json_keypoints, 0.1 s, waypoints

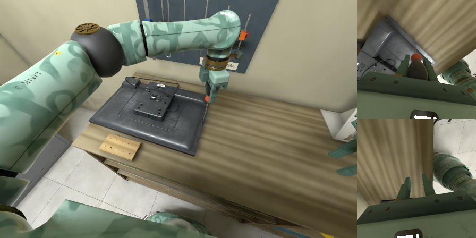R 355 -328 968, -1 1 -100, -100 0 1, 30. L 567 -27 924, -1 -4 -100, -91 -40 2, 35. Base. Head 11 53. Camera 184 15 1262, 59 12 -80, 20 -98 0
{"right": {"points": [355.7, -329.1, 1087.7, 379.9, -328.2, 967.5, 330.0, -328.3, 967.8]}, "left": {"points": [568.0, -23.1, 1043.8, 542.2, -38.4, 924.5, 592.2, -16.3, 923.4]}, "base": [0.0, 0.0, 0.000], "head": [0.200, 0.921]}

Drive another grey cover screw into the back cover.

{"right": {"points": [355.5, -329.6, 1088.1, 379.8, -328.0, 968.0, 330.0, -328.3, 968.2]}, "left": {"points": [564.1, -24.4, 1044.0, 563.5, -36.7, 924.3, 571.2, -18.3, 924.0]}, "base": [0.3, 0.4, 0.000], "head": [0.195, 0.913]}
